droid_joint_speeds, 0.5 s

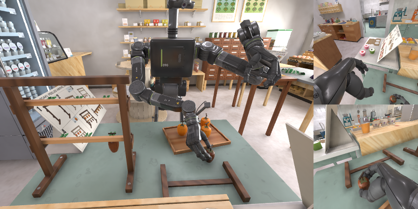R joints 56 -3 -80 66 -1 -58 132, 584 162 40, 35 61 -71, 87 -50 0, 32, tips 15 22 124, 24 69 126, 6 70 125, -10 40 61, -21 39 55. L joints 60 51 -24 117 44 -104 87, 521 304 341, 36 -35 -86, -71 -71 0, 51, tips 15 -14 125, 24 -80 125, 6 -80 126, -10 -40 66, -21 -39 59. Torso joints 265. Base. Camera 1063 -20 491, -90 -7 -43, -8 100 -1

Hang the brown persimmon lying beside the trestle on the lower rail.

[0.09, 0.03, -0.04, 0.11, 0.10, -0.09, 0.00, 0.82, 0.000, 0.000, 0.000, 0.000, 0.000, 0.000, 0.000, 0.000, 0.000, 0.000, 0.002, -0.006, -0.002, 0.001, -0.004, 0.00, 0.00, 0.00, 0.00, 0.00, 0.00, 0.00, 0.46, 0.000, 0.000, 0.000, 0.000, 0.000, 0.000, 0.000, 0.000, 0.000, 0.000, 0.000, 0.000, 0.000, 0.000, 0.000, 0.000, 0.000, 0.000, 0.000]
